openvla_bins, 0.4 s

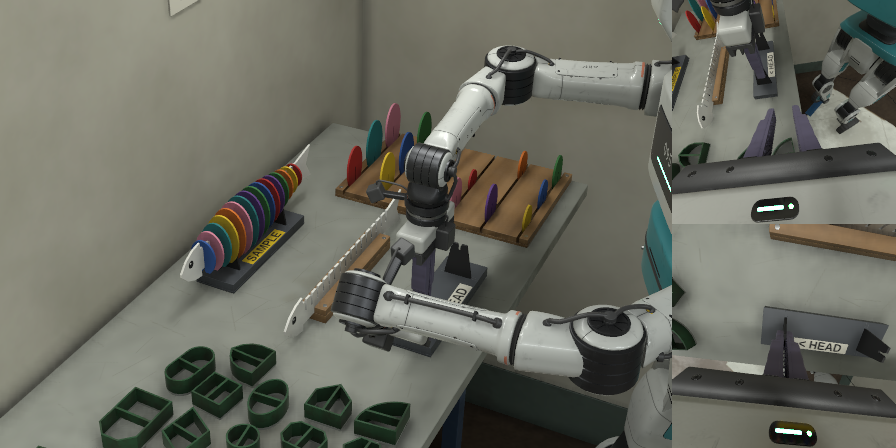R 141 127 1800, 0 84 55, 47 -49 74, 3. L 112 158 1590, 32 25 91, 89 25 -38, 30. Base. Camera 2007, 0 -84 -54

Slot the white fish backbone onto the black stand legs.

128 125 126 128 128 128 37 128 128 128 128 128 128 60 128 128 128
